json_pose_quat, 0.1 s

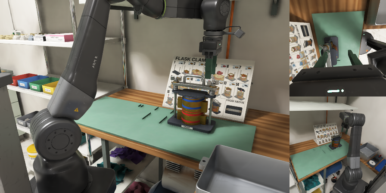R 410 -436 264, 0 0 -100, -96 28 0, 67. Base. Camera -401 -358 448, 92 20 -33, 20 -98 -2
{"arm": {"position": [0.410, -0.436, 0.264], "rotation": [0.002, -0.599, 0.801, -0.001], "gripper": 0.067}, "base": [0.000, 0.000, 0.000]}

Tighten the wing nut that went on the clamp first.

{"arm": {"position": [0.380, -0.425, 0.264], "rotation": [0.001, -0.599, 0.801, 0.000], "gripper": 0.107}}
